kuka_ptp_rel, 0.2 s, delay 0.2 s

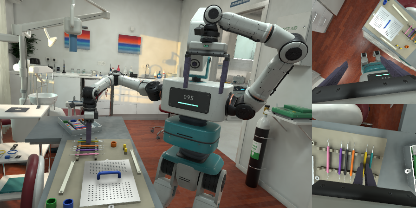R joints 49 100 -58 118 -88 79 64, 315 -469 33, 1 0 -100, -70 -71 -1, 7. L joints 156 27 -103 95 -31 104 -112, 287 103 400, 0 0 -100, 0 -100 0, 128. Torso joints 368. Base. Camera 1075 347 497, -85 -48 -21, -50 86 9

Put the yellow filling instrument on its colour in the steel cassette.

R: PTP_REL {A1 3.83, A2 4.51, A3 -2.03, A4 -1.96, A5 3.24, A6 1.81, A7 -8.99}
R: GRIP(0.4)
L: PTP_REL {A1 -0.03, A2 -0.13, A3 0.00, A4 -0.19, A5 0.00, A6 0.06, A7 -0.04}
